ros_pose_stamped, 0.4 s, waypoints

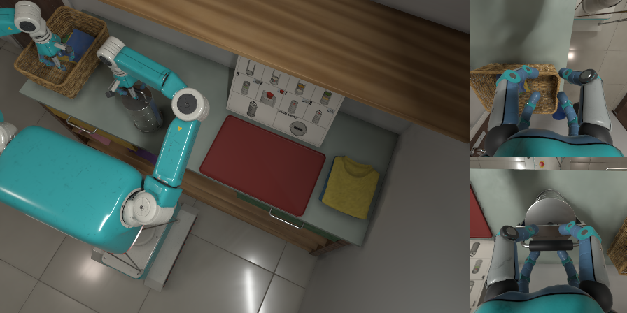R 403 12 248, 1 -1 -100, 71 70 0, 47, tips 0 -30 123, 30 0 123, 0 30 124, -30 0 123. L 387 282 285, -1 0 -100, -71 -71 1, 46, tips 0 30 123, 29 0 123, 0 -29 123, -30 0 123. Base. Camera -44 -583 1330, 31 14 -94, 40 -92 0
right_pose: {position: {x: 0.4025, y: 0.0122, z: 0.2476}, orientation: {x: 0.387, y: 0.922, z: -0.001, w: 0.006}}
right_gripper: {position: 0.0468}
right_thumb: {thumb_x: 0.0000, thumb_y: -0.0298, thumb_z: 0.1233}
right_index: {index_x: 0.0301, index_y: 0.0000, index_z: 0.1234}
right_middle: {middle_x: 0.0000, middle_y: 0.0304, middle_z: 0.1236}
right_ring: {ring_x: -0.0297, ring_y: 0.0000, ring_z: 0.1233}
left_pose: {position: {x: 0.3868, y: 0.2819, z: 0.2848}, orientation: {x: 0.924, y: -0.383, z: -0.004, w: 0.002}}
left_gripper: {position: 0.0458}
left_thumb: {thumb_x: 0.0000, thumb_y: 0.0299, thumb_z: 0.1234}
left_index: {index_x: 0.0295, index_y: 0.0000, index_z: 0.1232}
left_middle: {middle_x: 0.0000, middle_y: -0.0293, middle_z: 0.1229}
left_ring: {ring_x: -0.0295, ring_y: 0.0000, ring_z: 0.1229}
base: {forward: 0.0000, left: 0.0000, turn_left: 0.000}

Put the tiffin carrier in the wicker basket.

right_pose: {position: {x: 0.4024, y: 0.0065, z: 0.2854}, orientation: {x: 0.386, y: 0.922, z: -0.001, w: 0.006}}
right_gripper: {position: 0.0471}
right_thumb: {thumb_x: 0.0000, thumb_y: -0.0297, thumb_z: 0.1233}
right_index: {index_x: 0.0305, index_y: 0.0000, index_z: 0.1235}
right_middle: {middle_x: 0.0000, middle_y: 0.0305, middle_z: 0.1235}
right_ring: {ring_x: -0.0304, ring_y: 0.0000, ring_z: 0.1229}
left_pose: {position: {x: 0.3881, y: 0.2683, z: 0.2913}, orientation: {x: 0.924, y: -0.383, z: -0.003, w: 0.002}}
left_gripper: {position: 0.0465}
left_thumb: {thumb_x: 0.0000, thumb_y: 0.0305, thumb_z: 0.1232}
left_index: {index_x: 0.0298, index_y: 0.0000, index_z: 0.1230}
left_middle: {middle_x: 0.0000, middle_y: -0.0296, middle_z: 0.1230}
left_ring: {ring_x: -0.0299, ring_y: 0.0000, ring_z: 0.1230}
